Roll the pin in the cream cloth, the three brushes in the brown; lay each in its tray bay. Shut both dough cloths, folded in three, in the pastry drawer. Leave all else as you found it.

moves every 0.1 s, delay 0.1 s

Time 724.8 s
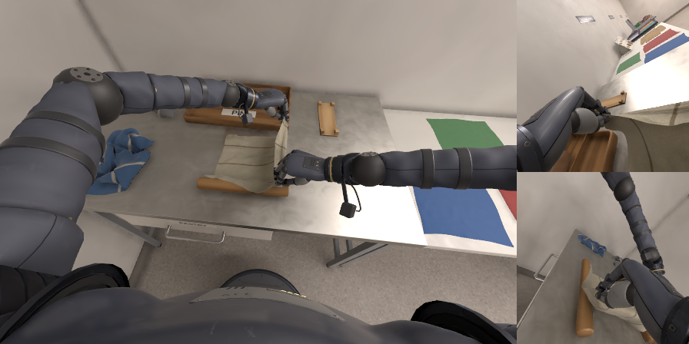C557 R516619320459590515415456529000t515540625i520549625m508548626r488547622l473549610e624551283 L523619384542590515415545471000t517451623i523443627m503456624r487453622l473451610e428555324 E506557

R481473500500497501500 L479471502500500499500
R481473500500497501500 L479471501500500498500
R481472500 L479471501
R481471500500499502500 L479470502
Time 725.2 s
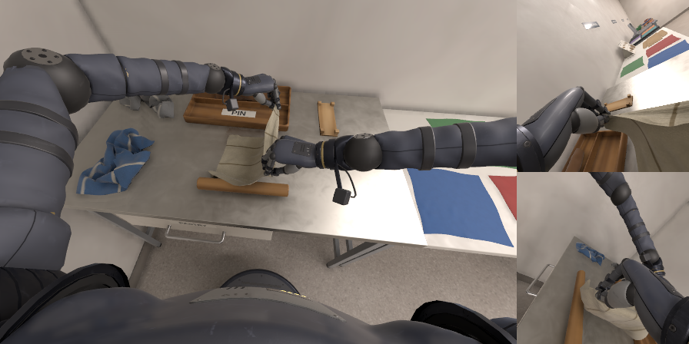C557 R508607321457589513415455525000t515540625i520549625m508548626r488547622l473549610e619542289 L514607385544589516416547471000t517451623i523443627m503457624r487453622l473451610e420546322 E506557

R481470500 L480469502
R482469500 L480469501500500499500
R482468500 L481467501
R481467500 L480466501
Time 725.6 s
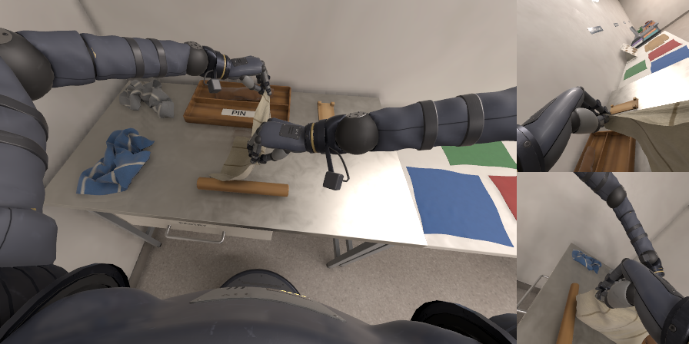C557 R500594321455588513415453525000t515540625i520549625m508548626r488547622l473549610e613532292 L506594386545588516417547472000t517451623i523443627m503457624r487453622l473451610e413538318 E506557

R481466500500499501500 L480465501
R481465500 L480466501500500499500
R481466499 L480467501
R481467499500500501500 L480467501
